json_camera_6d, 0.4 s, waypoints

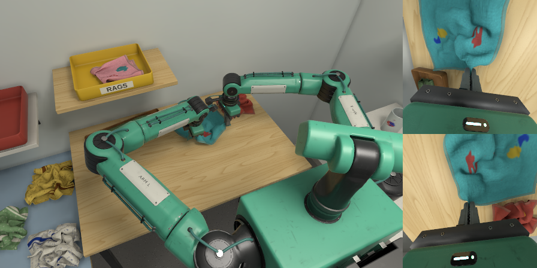R 115 -54 1182, -1 66 75, -41 -69 59, 2. L -43 -4 1152, -12 43 90, 36 86 -36, 3. Base. Camera 921, 1 -67 -74
{"right": {"position": [0.115, -0.054, 1.182], "rotation": [-0.913, 0.299, -0.278, -0.408, -0.693, 0.595], "gripper": 0.002}, "left": {"position": [-0.043, -0.004, 1.152], "rotation": [0.923, -0.282, 0.262, 0.364, 0.860, -0.359], "gripper": 0.003}, "base": [0.000, 0.000, 0.000]}

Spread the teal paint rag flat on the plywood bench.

{"right": {"position": [0.149, -0.055, 1.149], "rotation": [-0.902, 0.318, -0.292, -0.432, -0.687, 0.585], "gripper": 0.000}, "left": {"position": [-0.019, 0.001, 1.120], "rotation": [0.924, -0.281, 0.260, 0.363, 0.856, -0.369], "gripper": 0.001}, "base": [0.000, 0.000, 0.000]}
